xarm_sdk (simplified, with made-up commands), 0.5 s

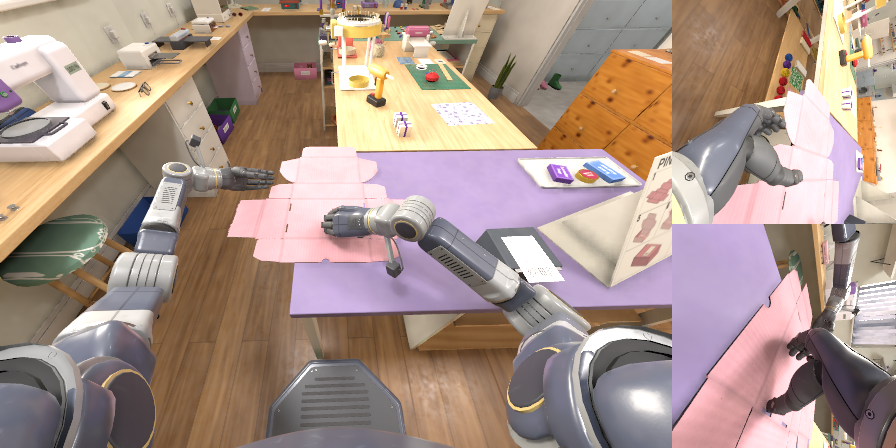R 483 -41 811, 58 0 -81, 1 100 2, 86, tips 11 -5 123, 13 101 123, 3 92 125, -12 91 122, -28 92 108. L 685 205 845, -4 -100 -7, -81 -1 59, 75, tips 15 -2 124, 21 -92 126, 4 -92 125, -12 -93 121, -27 -93 108. Base. Head -2 51. Camera 106 -4 1311, 62 -2 -78, -3 -100 0
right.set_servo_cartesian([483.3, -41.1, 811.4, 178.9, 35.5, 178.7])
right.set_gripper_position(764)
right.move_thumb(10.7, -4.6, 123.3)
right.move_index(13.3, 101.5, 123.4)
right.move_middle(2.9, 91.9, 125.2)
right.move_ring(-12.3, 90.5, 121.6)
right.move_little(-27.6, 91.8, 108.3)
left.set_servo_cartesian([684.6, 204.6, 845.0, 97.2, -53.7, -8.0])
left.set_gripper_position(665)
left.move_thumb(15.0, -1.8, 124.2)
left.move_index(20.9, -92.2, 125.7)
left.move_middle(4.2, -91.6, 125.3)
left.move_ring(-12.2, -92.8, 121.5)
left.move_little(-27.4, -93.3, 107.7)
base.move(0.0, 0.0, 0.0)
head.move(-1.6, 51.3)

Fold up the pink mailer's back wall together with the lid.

right.set_servo_cartesian([482.3, -38.8, 797.1, 181.8, 34.1, 180.7])
right.set_gripper_position(629)
right.move_thumb(14.8, 5.3, 124.3)
right.move_index(20.4, 94.7, 125.6)
right.move_middle(4.5, 91.6, 125.2)
right.move_ring(-12.3, 90.4, 121.6)
right.move_little(-27.5, 91.7, 108.7)
left.set_servo_cartesian([697.9, 175.3, 803.3, 97.4, -53.7, -8.2])
left.set_gripper_position(670)
left.move_thumb(15.2, -1.4, 123.9)
left.move_index(21.0, -92.4, 125.7)
left.move_middle(4.2, -91.8, 125.3)
left.move_ring(-12.3, -93.2, 121.5)
left.move_little(-27.3, -93.5, 108.0)
